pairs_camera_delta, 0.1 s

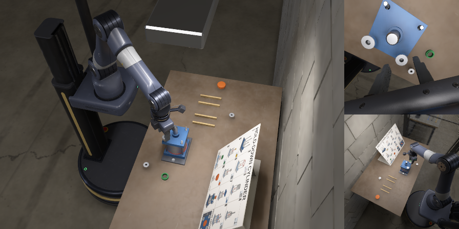R -34 81 1437, 6 62 79, 53 65 -55, 46. Base. Camera 1345, -5 -62 -78

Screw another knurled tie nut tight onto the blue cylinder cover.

position x=-8 y=+8 z=-1 rotation rx=-0.2 ry=-2.5 rz=-3.1 grip=+4 | base forward=+0 left=+0 turn_left=+0.0
